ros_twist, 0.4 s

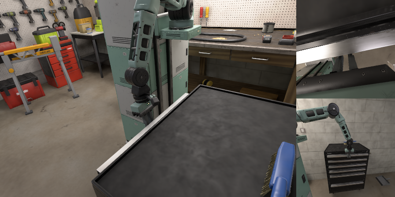R 371 -651 907, 18 0 -98, 0 -100 0, 16. Camera 789 -1112 1396, -58 65 -50, 78 62 -9

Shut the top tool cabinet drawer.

twist: {linear: {x: 0.028, y: 0.000, z: -0.002}, angular: {x: 0.00, y: 0.00, z: 0.00}}
gripper: {position: 0.015}
